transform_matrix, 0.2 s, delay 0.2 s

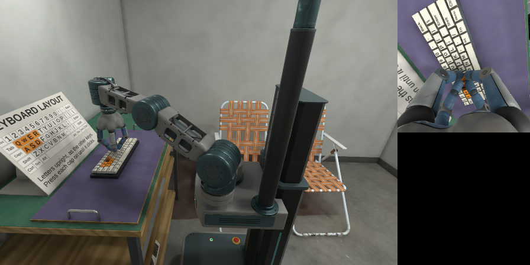R 535 -86 83, 1 1 -100, -38 93 0, 11, tips 0 -14 158, 15 0 158, 0 16 158, -15 0 157. Base. Camera 161 675 529, 1 -90 -43, -100 -2 2
matrix: -0.926 -0.377 0.011 0.535 -0.377 0.926 0.005 -0.086 -0.012 0.001 -1.000 0.083; gripper: 0.011; thumb: 0.000 -0.014 0.158; index: 0.015 0.000 0.158; middle: 0.000 0.016 0.158; ring: -0.015 0.000 0.157
base: 0.000 0.000 0.000

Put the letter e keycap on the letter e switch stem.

matrix: -1.000 -0.013 -0.003 0.555 -0.013 1.000 0.000 -0.038 0.003 0.000 -1.000 0.077; gripper: 0.000; thumb: 0.000 -0.011 0.157; index: 0.012 0.000 0.156; middle: 0.000 0.013 0.156; ring: -0.012 0.000 0.156
